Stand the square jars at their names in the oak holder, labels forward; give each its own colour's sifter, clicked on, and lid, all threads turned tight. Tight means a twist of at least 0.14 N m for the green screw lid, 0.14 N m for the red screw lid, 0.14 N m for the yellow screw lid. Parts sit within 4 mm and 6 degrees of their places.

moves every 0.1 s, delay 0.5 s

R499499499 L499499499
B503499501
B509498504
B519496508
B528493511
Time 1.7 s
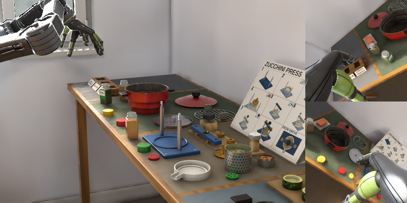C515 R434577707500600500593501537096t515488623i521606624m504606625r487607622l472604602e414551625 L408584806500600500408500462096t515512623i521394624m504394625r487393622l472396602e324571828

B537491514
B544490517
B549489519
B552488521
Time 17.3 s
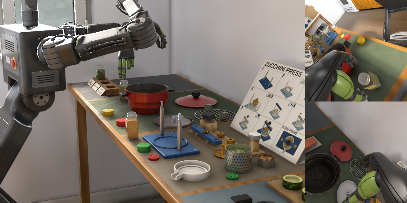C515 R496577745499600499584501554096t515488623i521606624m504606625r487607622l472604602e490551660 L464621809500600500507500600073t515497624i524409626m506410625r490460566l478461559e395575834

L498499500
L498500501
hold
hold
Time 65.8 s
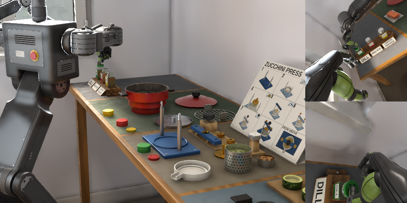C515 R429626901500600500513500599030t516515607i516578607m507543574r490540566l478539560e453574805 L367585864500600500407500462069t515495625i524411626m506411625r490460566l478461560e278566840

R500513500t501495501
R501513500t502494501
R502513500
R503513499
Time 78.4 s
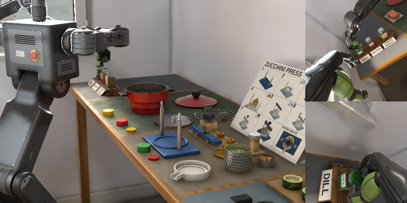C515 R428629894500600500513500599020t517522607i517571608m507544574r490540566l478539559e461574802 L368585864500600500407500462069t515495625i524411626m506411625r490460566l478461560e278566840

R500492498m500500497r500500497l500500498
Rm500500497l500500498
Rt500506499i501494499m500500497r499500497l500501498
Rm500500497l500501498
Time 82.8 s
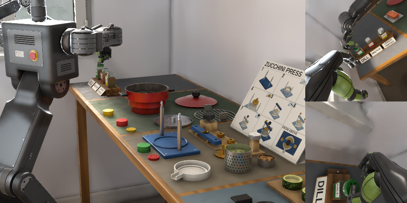C515 R429626901500600500513500599028t516518606i516578607m507544574r490540566l479539560e453574805 L367585864500600500407500462069t515495625i524411626m506411625r490460566l478461560e278566840

Rt501494502
Rt501494502
hold
hold
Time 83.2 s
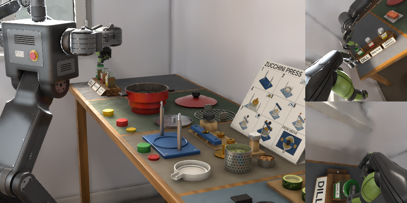C515 R429626901500600500513500599028t516517606i516578607m507544574r490540566l479539560e453574805 L367585864500600500407500462069t515495625i524411626m506411625r490460566l478461560e278566840

R502512498t501494502
R502506499
R501501499t501493501
R500498499
R500498498
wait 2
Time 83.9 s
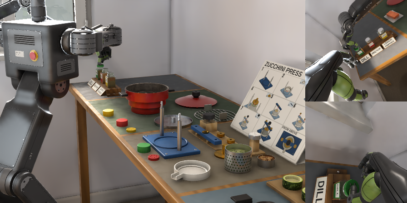C515 R429626901500600499513501599028t516517607i516578607m507544574r490540566l479539560e453574805 L367585864500600500407500462069t515495625i524411626m506411625r490460566l478461560e278566840

R500499498t499500499
Rt499501499
R500497498t499502499
R500496496t500503499
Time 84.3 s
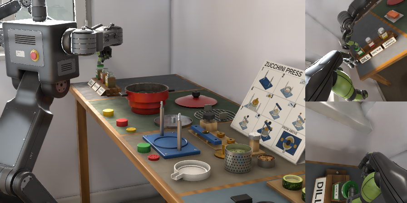C515 R429626901500600499513501599034t517512608i516578607m507544574r490540566l479539560e453573805 L368585864500600500407500462069t515495625i524411626m506411625r490460566l478461560e278566840

R499496486t500503499
R497499476e524501490
R498505480
R499510491
R500509498
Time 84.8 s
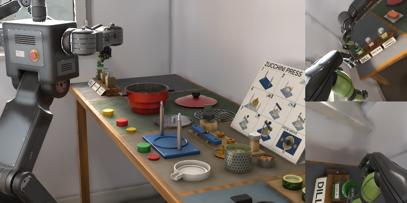C515 R429626901500600500513500599033t516513608i516578607m507544574r490540566l479539560e454573805 L368585864500600500407500462069t515495625i524411626m506411625r490460566l478461560e278566840

R500505500
R500502499
hold
hold
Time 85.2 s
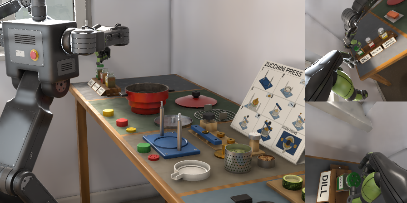C515 R428626894500600500513500599030t516516607i516578607m507544574r490540566l479539560e462573802 L368585864500600500407500462069t515495625i524411626m506411625r490460566l478461560e278566840

hold
Rt501505499i501494500
R500500499t501512499i501488500
Ri501488500
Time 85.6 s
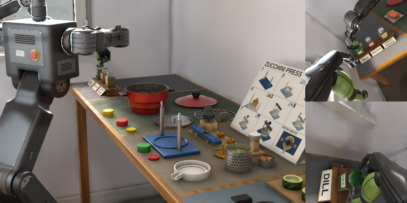C515 R428629895500600500513500599030t516516607i516578607m507544574r490540566l479539560e461575802 L367585864500600500407500462069t515495625i524411626m506411625r490460566l478461560e278566840

Rt501505500i500501500
Rt500500499i500500498m500500499r500500499l500500499
R501498498t500502498i501497497m500500497r500500497l500500497
R501495498i501494498l501500497
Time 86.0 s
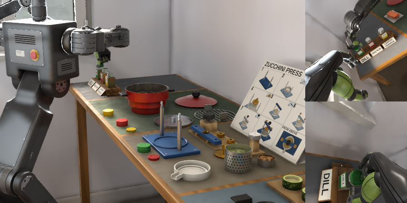C515 R428629894500600500513500599029t516516607i516577607m507544574r490540566l479539560e461575802 L368585864500600500407500462069t515495625i524411626m506411625r490460566l478461560e278566840

R500491499t500504499i501493498m500500497r500500497
R500491499t501505499i501493499m500500497r500500497l501501498
Rm500500497l500500498
R500497498t500506499m500500497r499500497l500500498
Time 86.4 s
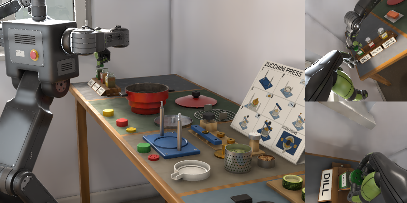C515 R428629894500600500513500599021t517523607i517573608m507544574r490540566l479539560e461575802 L367585864500600500407500462069t515495625i524411626m506411625r490460566l478461560e278566840

Rm500500497r499500497l500500498
R500499498
R500502498m500500497r500501497l500501498
R500505498
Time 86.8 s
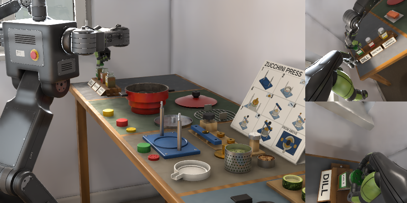C515 R428627895500600500513500599020t517522606i517570607m507544570r491540562l479539556e461574802 L368585864500600500407500462069t515495625i524411626m506411625r490460566l478461560e278566840

R501504498
R500501498m500501498r500501499l500501499
hold
hold
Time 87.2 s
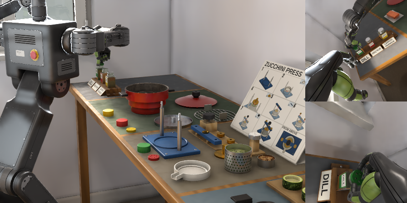C515 R428627895500600500513500599019t517522607i517570608m507544566r490540559l479540554e461574802 L368585864500600500407500462069t515495625i524411626m506411625r490460566l478461560e278566840

Rr500501499l500501499
hold
R501499499t500504498i500495498
Rt500502500i500498500l500499500
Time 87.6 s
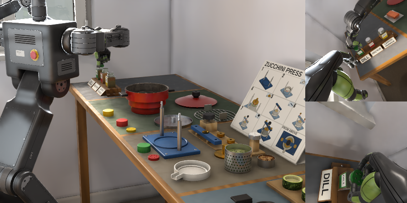C515 R428629894500600500513500599020t517523607i517570608m507545564r490541557l478541552e461575802 L368585864500600500407500462069t515495625i524411626m506411625r490460566l478461560e278566840

R500497498t500499500i500501500r500499501l500499501
Rt500496500i500503500
Rt499495500i500505500
Rt498493500i499507499m500499505r500499504l501498502
R501498498t499496500m500499506l501498503
Ri499502499m500500506r499501505l501498504
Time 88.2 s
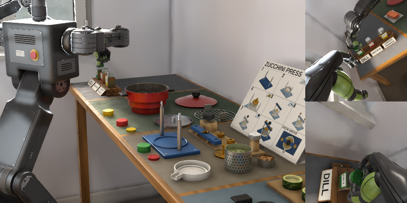C515 R428629894500600500513500599020t517522607i517571608m507545563r490542556l478542551e461575802 L368585864500600500407500462069t515495625i524411626m506411625r490460566l478461560e278566840

R500498499t501500500m500500506r500500505l501500505
Ri500499500m500500505
Rm500499504r500499503
Rr500500502l500500502
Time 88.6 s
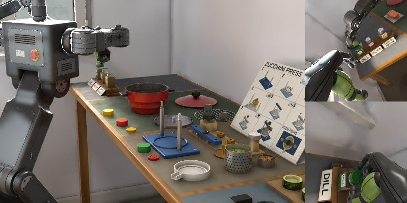C515 R428629894500600500513500599029t515516607i516577608m507544565r490541559l478540553e461575802 L368585864500600500407500462069t515495625i524411626m506411625r490460566l478461560e278566840

R501498498
R501497498r500500501
R501491498
R502484497500501500500
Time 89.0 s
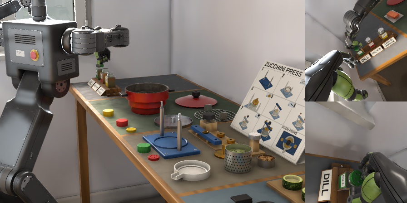C515 R428628895500600500513500599030t516516607i516578607m507544573r490540564l479539558e461574802 L368585864500600500407500462069t515495625i524411626m506411625r490460566l478461560e278566840

R508474492500504500500
R517467485500508500500
R529466476500514500500
R539468469500519500500
R545472465500522500500
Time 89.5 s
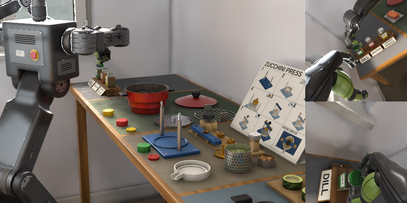C515 R428627894500600500513500599030t516516607i516578607m507543574r490540566l479539560e462574802 L368585864500600500407500462069t515495625i524411626m506411625r490460566l478461560e278566840

R547476464499523500500
R546483464499523500500
R543489466499521500500
R534494474499516500500
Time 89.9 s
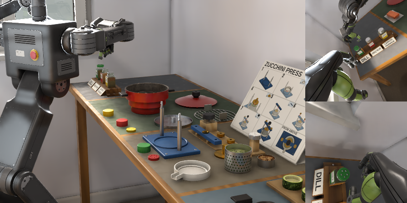C515 R435615889500600500525500597030t516516607i516578607m507543574r490540566l479539560e469566799 L367585864500600500407500462069t515495625i524411626m506411625r490460566l478461560e278566840

R522496483500511500500
R510498491
R504499496499502500500
hold
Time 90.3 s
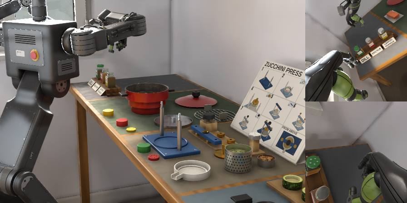C515 R455605875500600500555500583030t516516607i516578607m507543574r490540566l479539560e482559788 L368585864500600500407500462069t515495625i524411626m506411625r490460566l478461560e278566840

R500499499500500500500
hold
B498497495
B494492485
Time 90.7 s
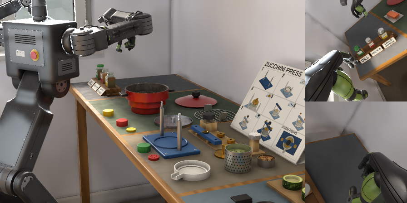C515 R465603867500600501569500573030t516516607i516578607m507543574r490540566l479539560e488558782 L368585864500600500407500462069t515495625i524411626m506411625r490460566l478461560e277566840

R501499497 B489486473
B485480462
B480475453
B477471445
